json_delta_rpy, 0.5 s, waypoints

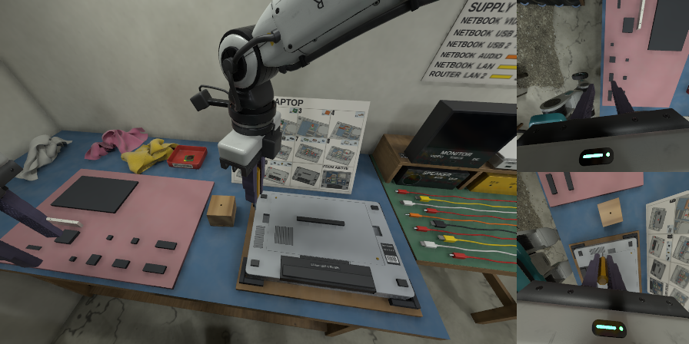R 410 9 1014, 0 0 -100, 89 -45 0, 17. L 290 373 1019, 0 0 -100, 100 5 0, 40. Base. Head 0 45. Camera 151 1 1336, 71 0 -71, 0 -100 0

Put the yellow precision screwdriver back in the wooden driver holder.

{"right": {"position": {"x": -0.1, "y": -2.0, "z": -0.1}, "rotation": {"roll": 0.2, "pitch": 0.0, "yaw": 0.0}, "grip": 0.00}, "left": {"position": {"x": 0.9, "y": -0.9, "z": 0.1}, "rotation": {"roll": 0.1, "pitch": 0.0, "yaw": 0.0}}, "base": {"forward": 0.0, "left": 0.0, "turn_left": 1.5}, "head": {"pan": -0.1, "tilt": 0.0}}
